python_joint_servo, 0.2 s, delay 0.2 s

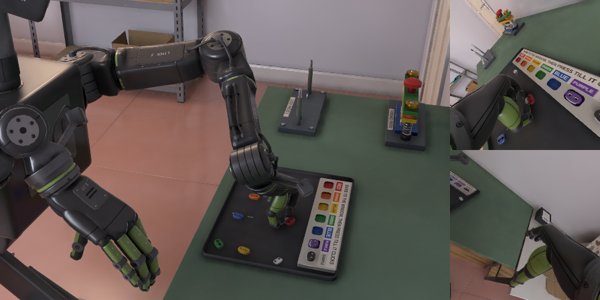R joints 114 72 -74 128 -92 95 -125, 384 -274 211, 0 0 -100, 100 0 0, 96, tips 15 -12 123, 21 106 124, 4 106 125, -13 107 122, -28 104 102. L joints 103 18 -114 88 79 -102 142, 522 160 3, 1 3 -100, -24 -97 -3, 5, tips 18 -32 106, 18 -60 108, 7 -45 62, -10 -43 56, -22 -41 51. Torso joints 247. Base. Camera 745 -843 789, -28 81 -52, 94 33 0
right.servo_j([1.982, 1.257, -1.296, 2.226, -1.602, 1.653, -2.187])
right.gripper.move(0.096)
right.move_thumb(0.015, -0.012, 0.123)
right.move_index(0.021, 0.106, 0.124)
right.move_middle(0.004, 0.106, 0.125)
right.move_ring(-0.013, 0.107, 0.122)
right.move_little(-0.028, 0.104, 0.102)
left.servo_j([1.794, 0.317, -1.987, 1.527, 1.386, -1.776, 2.481])
left.gripper.move(0.005)
left.move_thumb(0.018, -0.032, 0.106)
left.move_index(0.018, -0.060, 0.108)
left.move_middle(0.007, -0.045, 0.062)
left.move_ring(-0.010, -0.043, 0.056)
left.move_little(-0.022, -0.041, 0.051)
torso.move(0.247)
base.move(0.000, 0.000, 0.000)

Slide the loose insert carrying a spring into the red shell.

left.servo_j([1.790, 0.312, -1.987, 1.514, 1.383, -1.774, 2.475])
left.gripper.move(0.000)
left.move_thumb(0.018, -0.037, 0.104)
left.move_index(0.019, -0.055, 0.106)
left.move_middle(0.007, -0.045, 0.063)
left.move_little(-0.021, -0.041, 0.051)
